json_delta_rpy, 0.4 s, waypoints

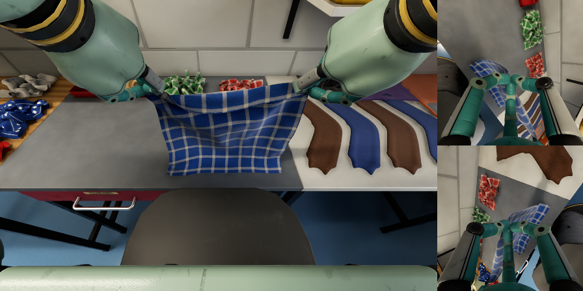R 354 -165 1046, 60 0 -80, -78 21 -59, 2, tips 0 -9 143, 4 6 142, -10 1 143. L 356 130 1047, 61 0 -79, 78 19 60, 0, tips 0 8 143, 8 -3 143, -6 -2 142. Base. Head 0 52. Camera 100 0 1207, 62 0 -78, 0 -100 0

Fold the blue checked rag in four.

{"right": {"position": {"x": 36.6, "y": -0.3, "z": -33.3}, "rotation": {"roll": 0.1, "pitch": 1.2, "yaw": 0.1}, "grip": 0.12, "thumb": {"thumb_x": 0.0, "thumb_y": 19.1, "thumb_z": -12.7}, "index": {"index_x": -20.8, "index_y": -16.1, "index_z": -20.0}, "middle": {"middle_x": 27.7, "middle_y": -10.4, "middle_z": -21.0}}, "left": {"position": {"x": 36.7, "y": -0.6, "z": -33.4}, "rotation": {"roll": -0.4, "pitch": 1.6, "yaw": 0.0}, "grip": 0.14, "thumb": {"thumb_x": 0.0, "thumb_y": -19.1, "thumb_z": -12.5}, "index": {"index_x": -27.0, "index_y": 14.0, "index_z": -22.0}, "middle": {"middle_x": 24.8, "middle_y": 12.9, "middle_z": -20.3}}}
